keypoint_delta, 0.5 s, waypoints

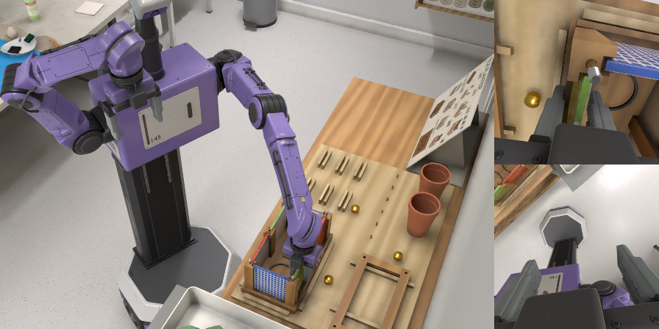R -258 853 960, 0 100 0, -81 0 -58, 94. L 128 1358 902, 0 100 0, -89 0 45, 30. Base. Camera 1454, -1 72 70, 100 1 0

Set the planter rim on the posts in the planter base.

R500500500 L500387500500500501500500501 B500500500
